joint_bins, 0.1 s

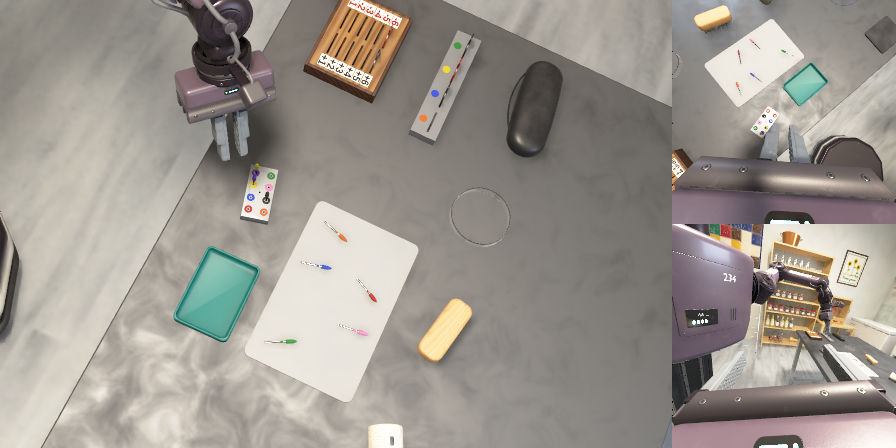R joints 66 60 -62 112 -42 67 -138, 364 -50 279, -49 87 -7, 83 49 27, 110. L joints 52 123 -56 110 -57 23 -91, 359 558 168, 42 -6 -90, -9 -100 3, 13. Torso joints 642. Camera 838 281 1388, -25 27 -93, 45 89 13

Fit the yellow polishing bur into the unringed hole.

128 128 128 128 128 128 128 255 118 122 127 116 128 128 115 30 128
